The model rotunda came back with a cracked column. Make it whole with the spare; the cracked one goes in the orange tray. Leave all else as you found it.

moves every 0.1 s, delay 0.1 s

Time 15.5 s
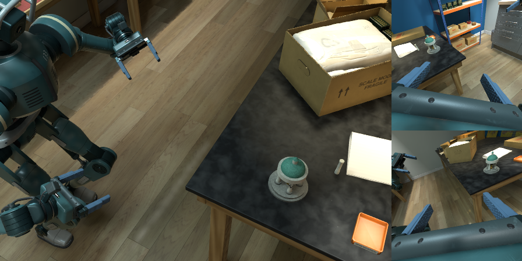C548 R432724402565534568572503430110e338748387 L454722521550537422415537463110e415762608

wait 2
B501498502
B502496504
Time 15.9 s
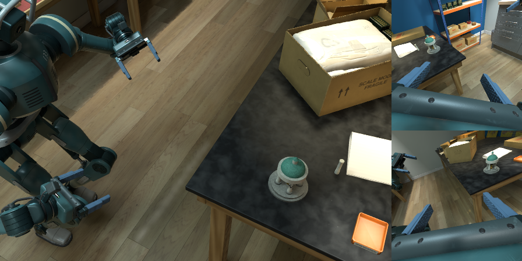C548 R432724402565534568572503430110e338748387 L454722522550537422415537463110e415762608

B503493505
B504492506
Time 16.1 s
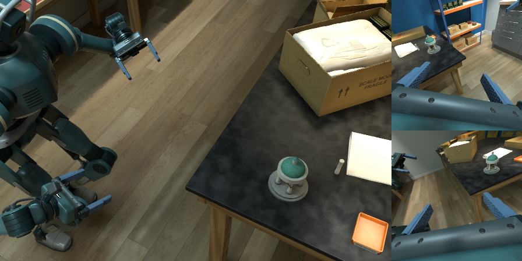C548 R433724402565534569572503431110e339748386 L455722521551537422415537462110e415762607

B505490508
B506488510
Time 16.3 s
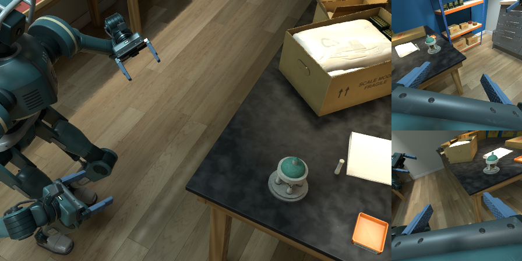C548 R434724401564534569573503431110e340748384 L455722520551537423415537461110e414762606

B507485512
B508484514
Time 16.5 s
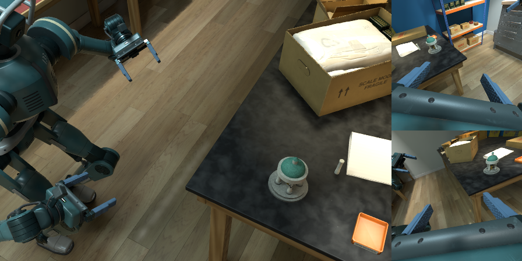C548 R436724399563534570574503433110e342748381 L455722519553537424416537460110e413762604

B509482515
B509480516
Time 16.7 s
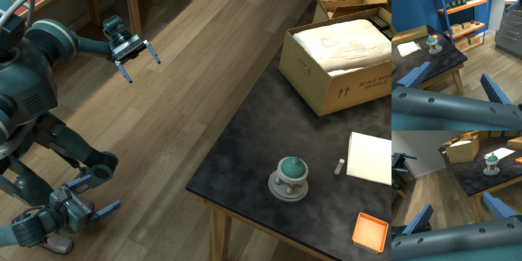C548 R439724397561534572575503434110e345748377 L455722517554537425417537458110e412762602

B510478518
B511477520
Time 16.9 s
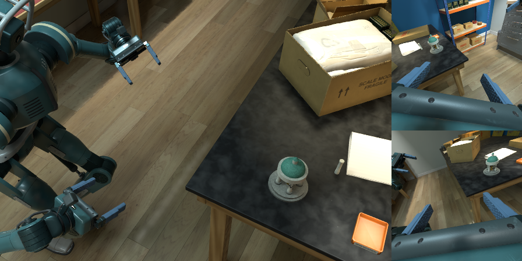C548 R443724395559534573577503436110e349748373 L456722515556537426418537456110e410762599

B513476521
B513474522
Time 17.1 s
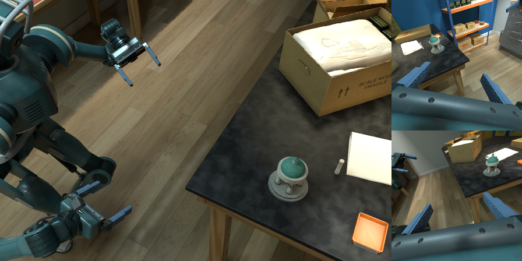C548 R447724393557534575579503439110e354748368 L456722513558537428419537454110e408762596

B514472523
B514470524
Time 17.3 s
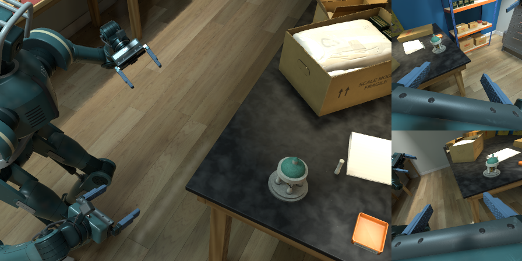C548 R452724390555534577581503441110e360748362 L457722511561537430421536451110e407762592

B515469526
B516468527
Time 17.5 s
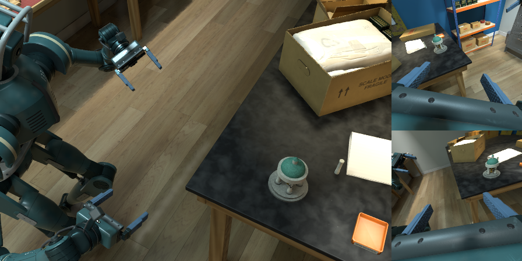C548 R457724387552534579583503444110e366748356 L458722508563537432423536448110e405762587

B517467528
B517466528
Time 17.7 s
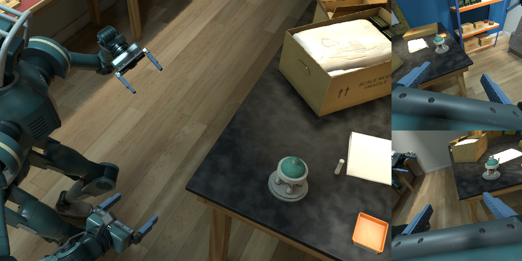C548 R464724384548534581585503448110e374748349 L459722505566537435425537445110e403762582

B518465529
B518464531
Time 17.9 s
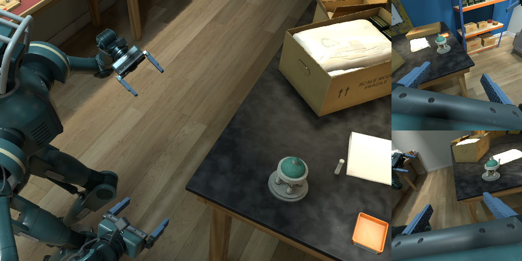C548 R470724381545534583587503451110e382748343 L461722502569537438427537442110e401762576

B519463532
B519462532
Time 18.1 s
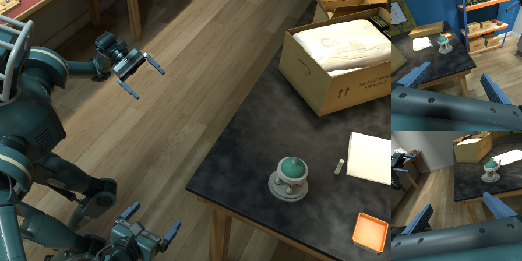C548 R478724379541534585590503456110e391748336 L463722499572537441430537438110e399762571

B519461532
B519461532
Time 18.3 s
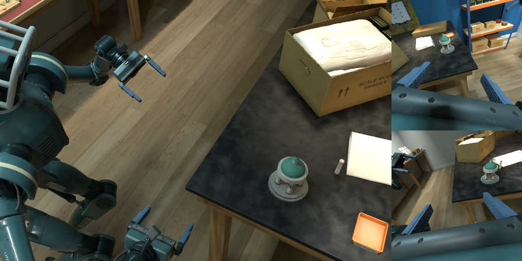C548 R485724377537534587592503460110e401748330 L464722496574537445433537435110e397762564

B520461533
B521460534
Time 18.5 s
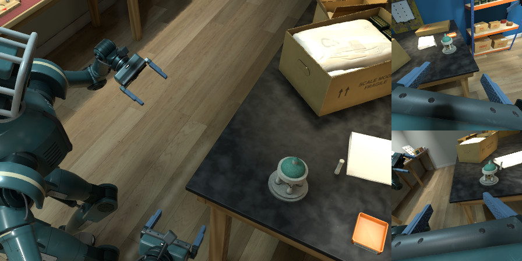C548 R493724375532534588594503465110e411748324 L466722493577537448437537432110e396762558

B521460534
B520459534
